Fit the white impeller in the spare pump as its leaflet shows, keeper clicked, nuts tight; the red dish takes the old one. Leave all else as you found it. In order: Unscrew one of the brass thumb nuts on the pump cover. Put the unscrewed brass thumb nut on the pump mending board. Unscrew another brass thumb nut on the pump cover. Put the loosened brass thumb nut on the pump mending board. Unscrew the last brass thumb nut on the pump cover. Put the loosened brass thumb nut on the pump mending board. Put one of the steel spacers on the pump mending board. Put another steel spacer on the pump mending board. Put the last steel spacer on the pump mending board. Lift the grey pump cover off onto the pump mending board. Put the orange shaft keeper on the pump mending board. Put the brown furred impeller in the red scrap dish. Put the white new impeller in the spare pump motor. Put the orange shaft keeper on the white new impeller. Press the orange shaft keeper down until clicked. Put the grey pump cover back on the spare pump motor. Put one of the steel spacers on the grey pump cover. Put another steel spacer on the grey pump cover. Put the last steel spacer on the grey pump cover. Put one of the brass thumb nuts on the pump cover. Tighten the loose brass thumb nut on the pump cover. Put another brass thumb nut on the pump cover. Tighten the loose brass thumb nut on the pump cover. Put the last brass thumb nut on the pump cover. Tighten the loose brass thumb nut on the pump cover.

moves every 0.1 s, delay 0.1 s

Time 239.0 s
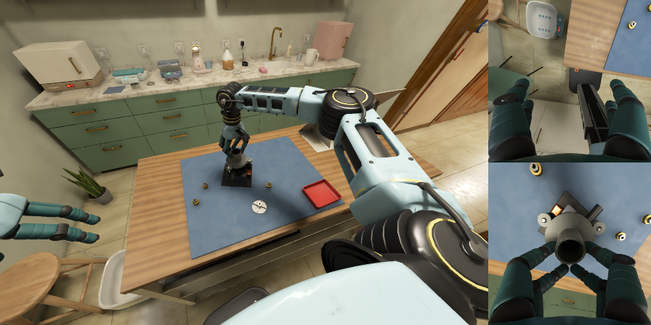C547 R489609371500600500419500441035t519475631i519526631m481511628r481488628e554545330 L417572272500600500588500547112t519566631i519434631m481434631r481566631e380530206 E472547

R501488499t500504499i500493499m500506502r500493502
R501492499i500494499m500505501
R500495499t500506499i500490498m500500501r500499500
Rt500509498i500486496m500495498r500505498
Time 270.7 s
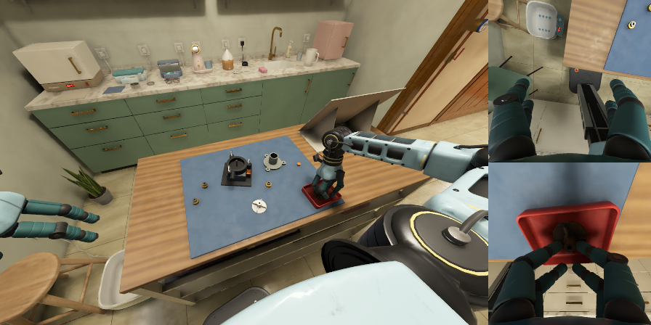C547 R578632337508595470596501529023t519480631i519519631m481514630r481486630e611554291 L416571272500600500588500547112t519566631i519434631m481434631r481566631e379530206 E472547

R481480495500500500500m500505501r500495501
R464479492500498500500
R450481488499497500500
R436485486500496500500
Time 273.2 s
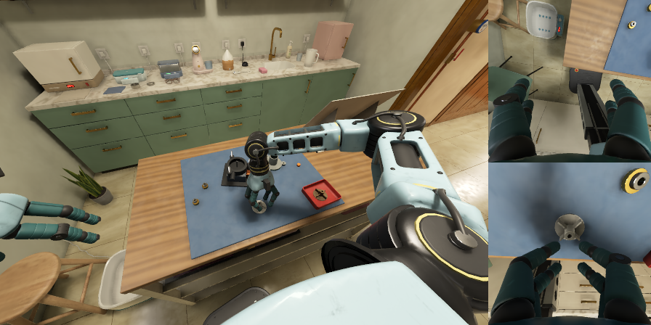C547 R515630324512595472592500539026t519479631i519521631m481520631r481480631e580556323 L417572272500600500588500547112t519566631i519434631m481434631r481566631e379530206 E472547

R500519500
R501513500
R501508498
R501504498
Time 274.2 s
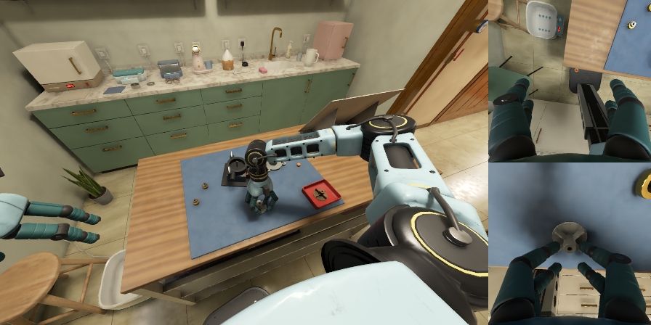C547 R516636324512595472592500539026t519479631i519521631m481520631r481480631e579558324 L417572272500600500588500547112t519566631i519434631m481434631r481566631e379530206 E472547

R501500499i500495500r500504500
R501499499500499500500t500501500i500499500m500499500r500501500
Rt500504499i500494498m500494498r500505498
Rt500507497i500489496m500490496r500510496
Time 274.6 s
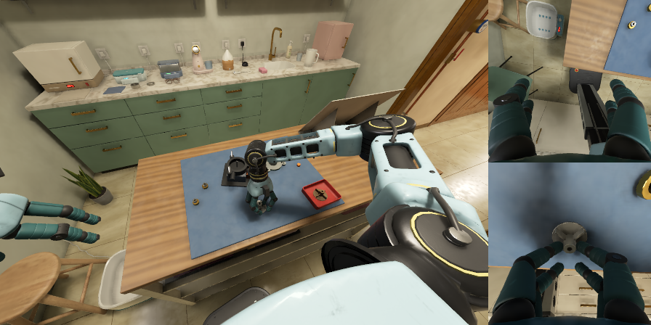C547 R516636324513595472591500541017t519484631i519517631m481516631r481483631e579558324 L417572272500600500588500547112t519566631i519434631m481434631r481566631e379530206 E472547

Rt500509497i500486495m500487495r500513495
hold
R500495499500501500500r500506498
R500489499m500497499r500503499
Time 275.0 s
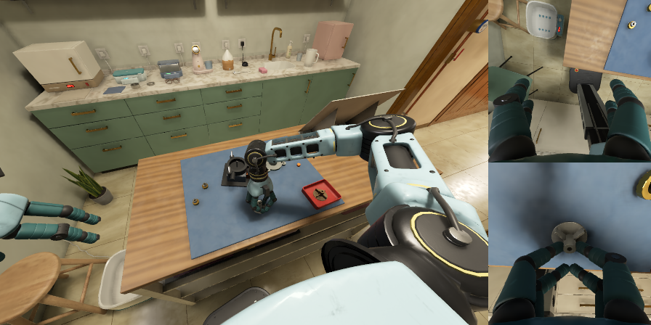C547 R516636324513595472591500541013t519486630i519515631m481506627r481493627e579558324 L417572272500600500588500547112t519566631i519434631m481434631r481566631e379530206 E472547

R499478501
R498468504500501500500
R494456511
R488449520500502500500
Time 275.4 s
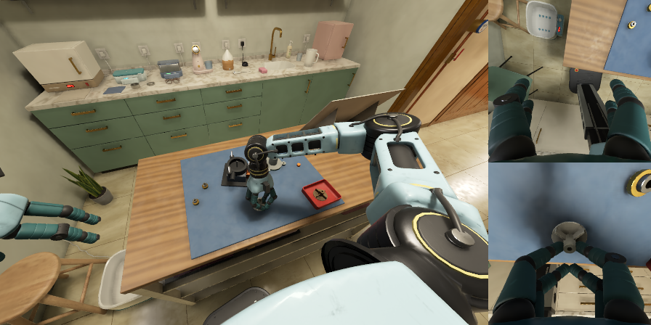C547 R515629325512595472592500540013t519486630i519515631m481506627r481493627e580555323 L417572272500600500588500547112t519566631i519434631m481434631r481566631e379530206 E472547

R481447532500503500500e480482509
R475450543500504500500e471480512
R471457552500505500500
R468465556500506500500
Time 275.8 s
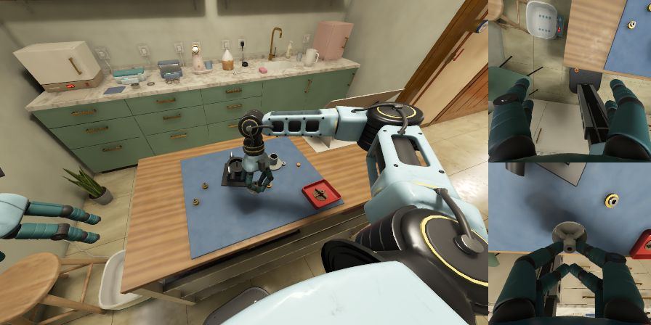C547 R509612336511595471593500536013t519486630i519515631m481506627r481493627e573549327 L417572272500600500588500547112t519566631i519434631m481434631r481566631e379530206 E472547

R468474556500506500500
R469482554501505500500
R473491547501504500500
R478498538501503500500
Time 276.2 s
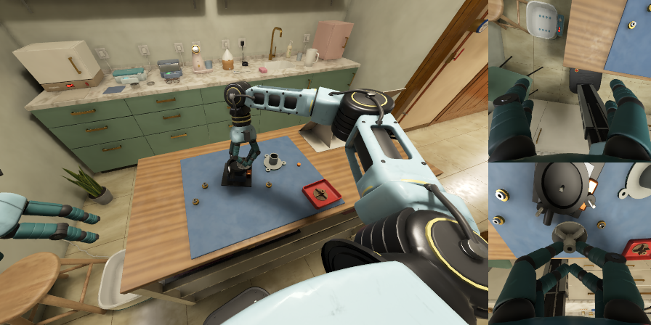C547 R498603355509595470595500530013t519486630i519515631m481506627r481493627e556547330 L417572272500600500588500547112t519566631i519434631m481434631r481566631e380530206 E472547

R486503525
R492506514
R497507505
R500506501
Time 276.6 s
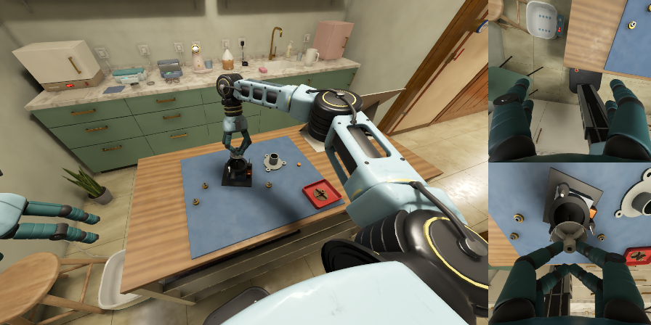C547 R494603363509595469596500528013t519486630i519515631m481506627r481493627e548548331 L417572272500600500588500547112t519566631i519434631m481434631r481566631e380530206 E472547

R501503499
R501501498501500500500
hold
R501500499
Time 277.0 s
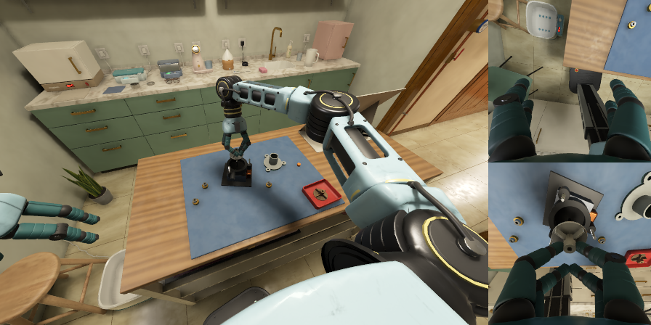C547 R493605364509595470596500528013t519486630i519515631m481506627r481493627e548548331 L417572272500600500588500547112t519566631i519434631m481434631r481566631e380530206 E472547

hold
hold
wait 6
R502505498
R502510498
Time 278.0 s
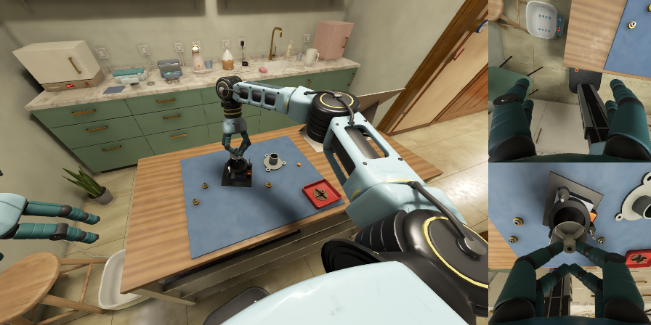C547 R493605364509595470596500528013t519486630i519515631m481506627r481493627e548548331 L417572272500600500588500547112t519566631i519434631m481434631r481566631e380530206 E472547

R502516498
R502519498
R501517498
R501512499
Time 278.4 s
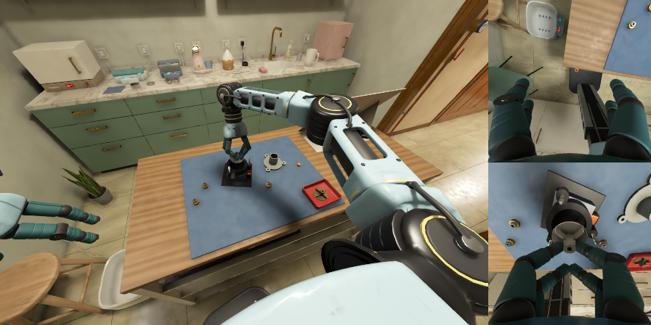C547 R494611363509595470596500528013t519486630i519515631m481506627r481493627e548551331 L417572272500600500588500547112t519566631i519434631m481434631r481566631e380530206 E472547

R501507499
R501505499
hold
hold
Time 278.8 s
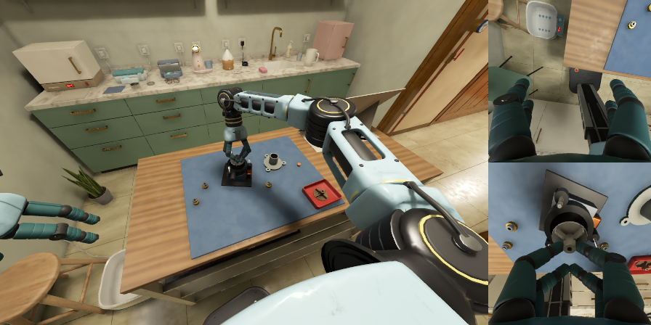C547 R494613363509595470596500528013t519486630i519515631m481506627r481493627e548552331 L417572272500600500588500547112t519566631i519434631m481434631r481566631e380530206 E472547

R501500499
hold
hold
R501504499
R501508499
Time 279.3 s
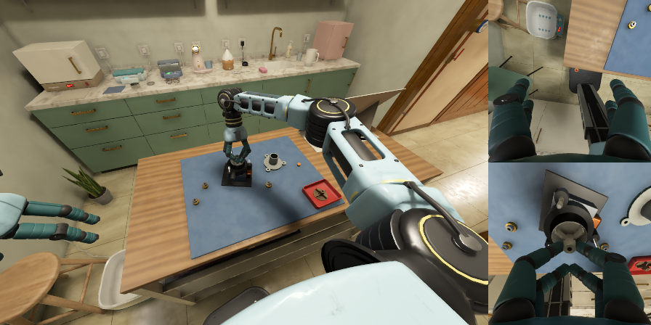C547 R494613363509595470596500528013t519486630i519515631m481506627r481493627e548552331 L417572272500600500588500547112t519566631i519434631m481434631r481566631e380530206 E472547

R501512499
R501514499t500506498i500490496m500499500r500501500
R501515499t500504499i500494498m500503501r500497501
R501515499t500503500i500495499m500504502r500496502
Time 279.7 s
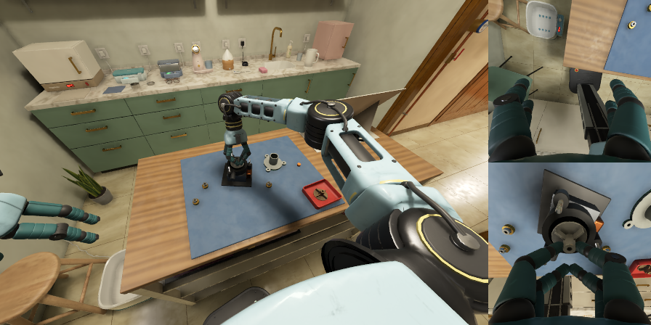C547 R494618363509595470596500528013t519485631i519515631m481507628r481492628e548554331 L417572272500600500588500547112t519566631i519434631m481434631r481566631e380530206 E472547

R501512499t500503499
R501509499
R501505499i500495498
hold
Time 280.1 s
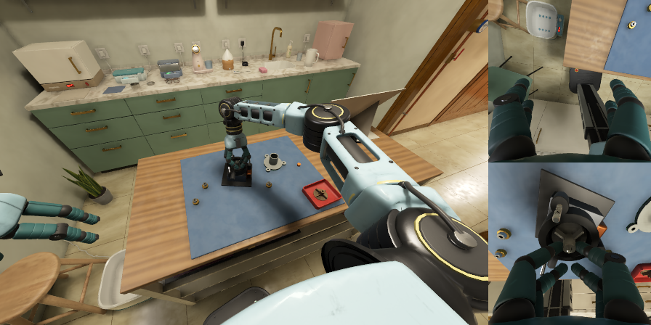C547 R494622363509595470596500528014t519485631i519515631m481510629r481489629e547556331 L417572272500600500588500547112t519566631i519434631m481434631r481566631e380530206 E472547

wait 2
Rt500503499i500496499
R501500499500499500500t500501500i500499500
Rt500499500i500501500m500501500r500499500
R501499499t500497500i500503500m500504500r500496500
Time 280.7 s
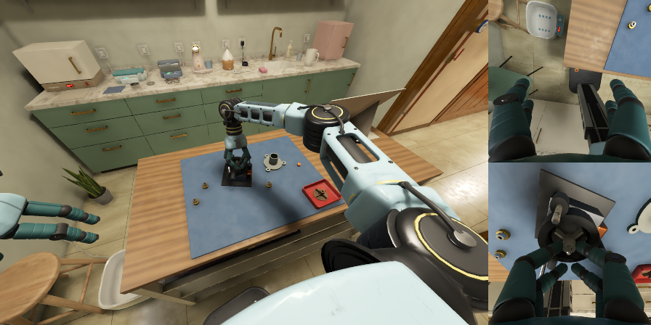C547 R494622363509595470596500529015t519484631i519515631m481510629r481489629e547556331 L417572272500600500588500547112t519566631i519434631m481434631r481566631e380530206 E472547

R501494499t500495500i500505500m500505500r500495500
R501488499500501500500
R501480499m500506501r500495501
R501473499m500506501r500495501
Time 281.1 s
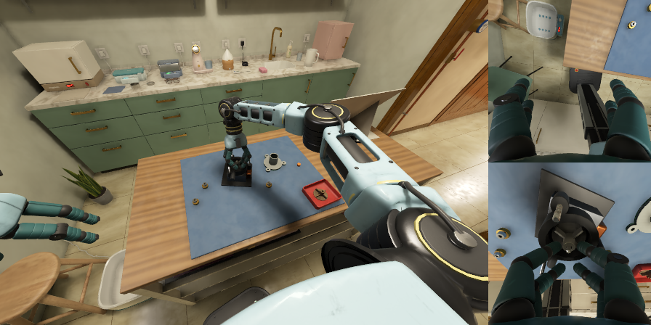C547 R494620363509595470596500529024t519480631i519520631m481514629r481485629e547555331 L417572272500600500588500547112t519566631i519434631m481434631r481566631e380530206 E472547

R504471499i500501500
R510474500501500500500m500504501r500497501
R522482503502500501500r500498501
R536490505504500502500r500498501
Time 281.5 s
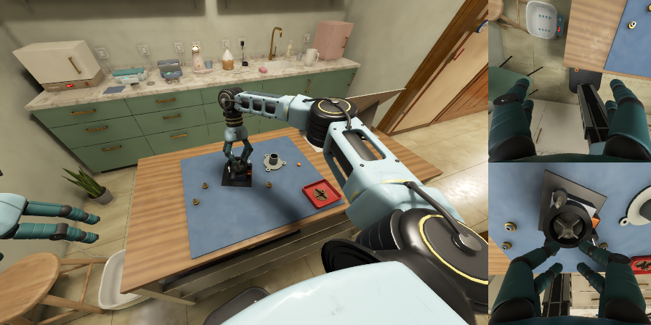C547 R496611364509595471596500528026t519479631i519521631m481520631r481481630e551551331 L417572272500600500588500547112t519566631i519434631m481434631r481566631e380530206 E472547

R551498508506500502500e546493495
R562503510507500502500
R569507511508500502500
R573510511509499503500
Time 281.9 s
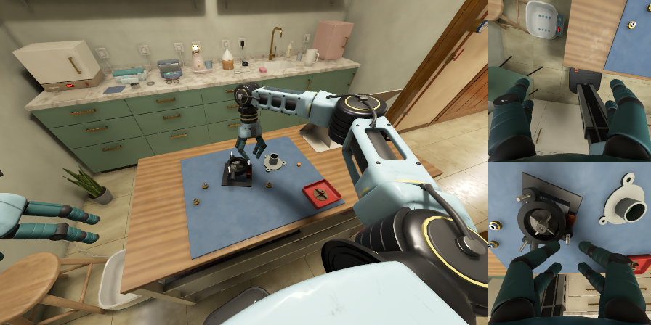C547 R512611367506597478596500528026t519479631i519521631m481521631r481479631e569550328 L417572272500600500588500547112t519566631i519434631m481434631r481566631e380530206 E472547

R574513511510499503500
R573515511510499503500
R573517512509500502500
R571520512509500502500
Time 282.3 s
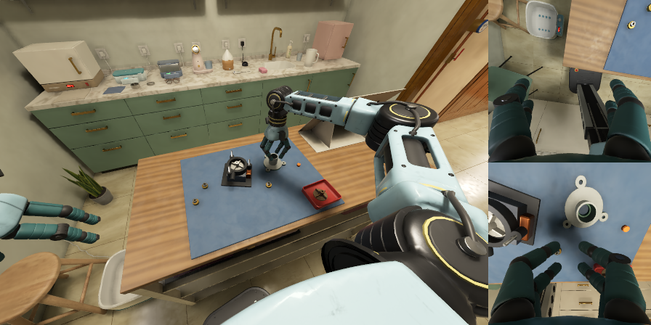C547 R536615371503599489596501529026t519479631i519521631m481521631r481479631e587552319 L417572272500600500588500547112t519566631i519434631m481434631r481566631e379530206 E472547

R568523511508500502500
R562526510507499502500
R550526509505499501500
R537525507
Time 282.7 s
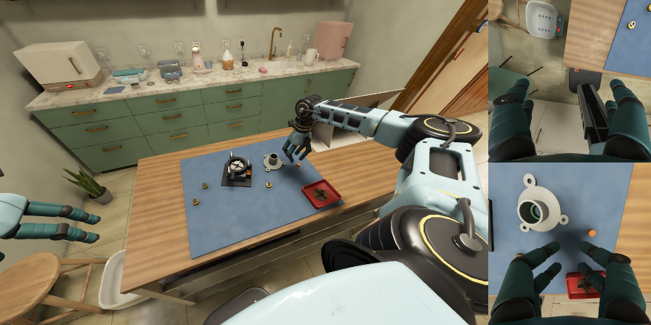C547 R558623375500600498596501530026t519479631i519521631m481521631r481479631e597554311 L416572272500600500588500547112t519566631i519434631m481434631r481566631e379530206 E472547

R523521504502500500500
R512516501
R505511499
R502506498
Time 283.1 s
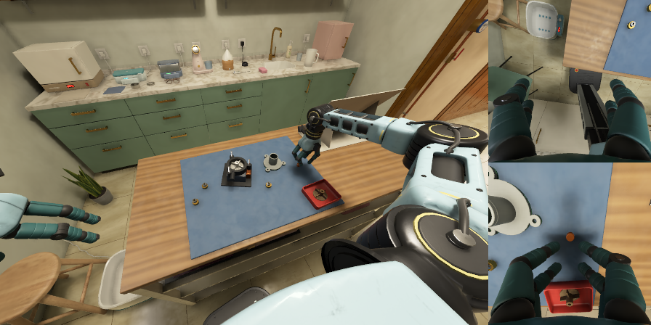C547 R566631377499600499595501530026t519479631i519521631m481521631r481479631e598555310 L416572272500600500588500547112t519566631i519434631m481434631r481566631e379530206 E472547

R500503498
hold
hold
hold
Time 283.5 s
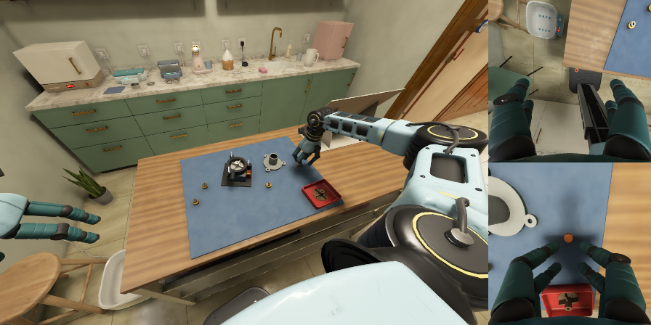C547 R566632377499600500595501530026t519479631i519521631m481521631r481479631e598555310 L416572272500600500588500547112t519566631i519434631m481434631r481566631e379530206 E472547

hold
hold
hold
R499499498
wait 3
R499504499t500501500i500499500m500499500r500501500
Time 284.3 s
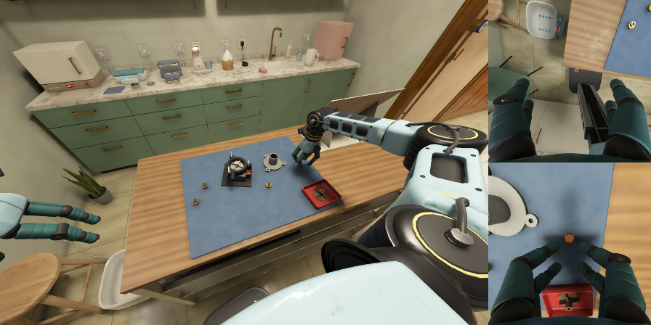C547 R566632377499600500595501530026t519479631i519521631m481521631r481479631e598555310 L416572272500600500588500547112t519566631i519434631m481434631r481566631e379530206 E472547

R499510499500500499500t500504499i500493498m500494498r500506498
R498518499t500501500i500499500m500499500r500501500
R498521500
R499519499
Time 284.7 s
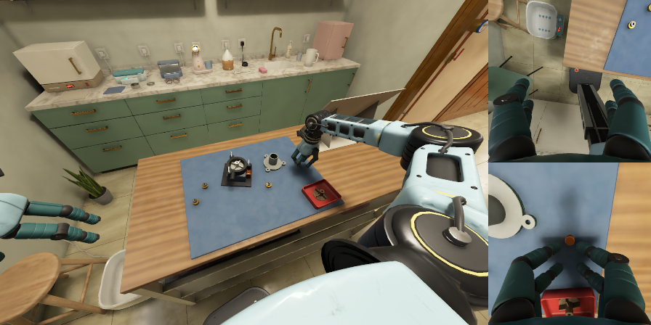C547 R565637377500600499595500530021t519481631i519518631m481518630r481481631e596557311 L416572272500600500588500547112t519566631i519434631m481434631r481566631e379530206 E472547

R500512498
hold
R500501498
hold
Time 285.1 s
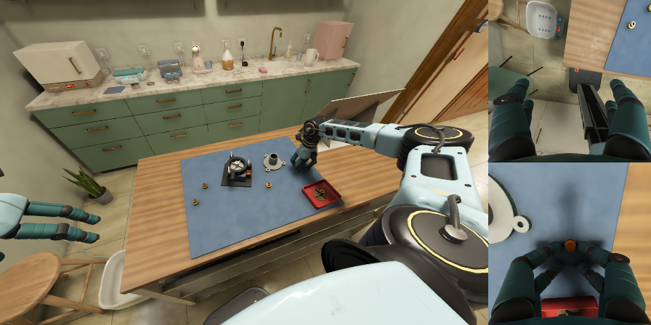C547 R566640377500600500595500530023t519480631i519519631m481519631r481481631e596557312 L416572272500600500588500547112t519566631i519434631m481434631r481566631e379530206 E472547

hold
Rt500505500i500495500m500496500r500505500
hold
R500499499t500505500i500495500m500496500r500505500
Rt500505500i500495500m500496500r500505500
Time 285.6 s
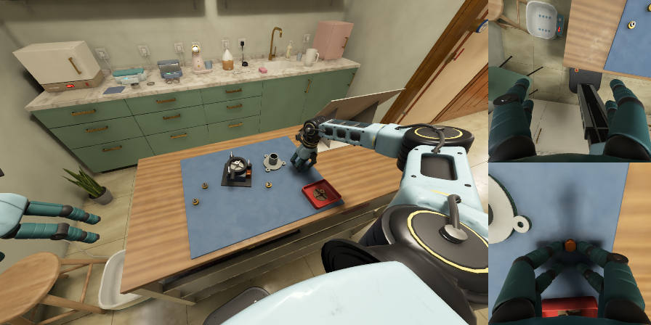C547 R565640377500600500595500530016t519484631i519516631m481516631r481484631e596557312 L416572272500600500588500547112t519566631i519434631m481434631r481566631e379530206 E472547

Rt500505500i500495500m500496500r500505500
R500499499500499500500t500499500i500499500m500496500r500505500
R500500499i500500499m500496500r500505500
Rt500499499m500496500r500505500
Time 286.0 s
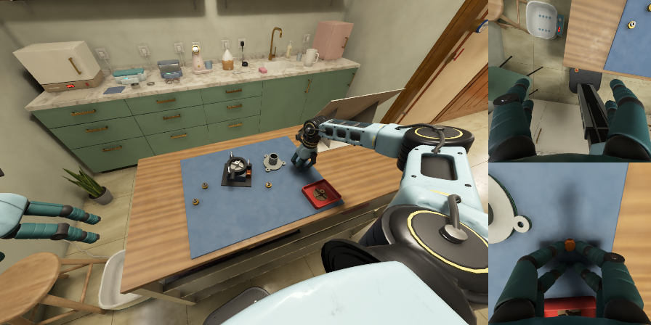C547 R566640377500600500595500530014t519485632i519515632m481512631r481489631e596557312 L416572272500600500588500547112t519566631i519434631m481434631r481566631e379530206 E472547

Rm500496500r500505500
Rm500496500r500505500
Rm500496500
Rr500501499
